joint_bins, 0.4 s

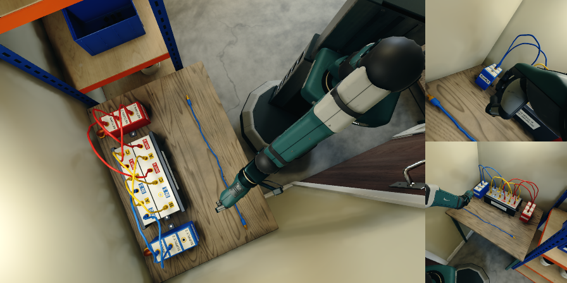R joints 22 23 123 -19 11, 595 -190 155, 32 -1 -95, 83 -49 28, 11, tips 17 28 106, 17 66 108, 6 43 74. Torso joints 657. Base. Camera 522 -269 1032, -11 -6 -99, -42 91 -1

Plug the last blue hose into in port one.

108 157 122 112 192 31 128 128 128 128 128 128 128 128 128 128 128 128 128
